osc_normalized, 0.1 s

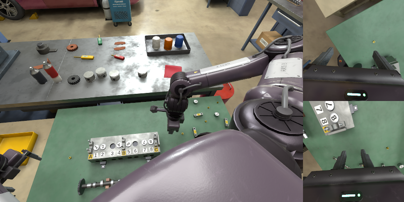R 296 -294 163, 0 0 -100, 76 -65 0, 40. L 479 305 182, 0 0 -100, 50 -87 0, 110. Base. Head -36 54. Camera 114 -44 790, 47 -35 -81, -59 -81 0

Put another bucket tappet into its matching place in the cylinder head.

[0.040, -0.144, -0.026, 0.001, 0.002, -0.014, 0.27, 0.000, 0.000, 0.000, 0.000, 0.000, 0.000, -1.00, 0.000, 0.000, 0.000, 0.000, 0.000]
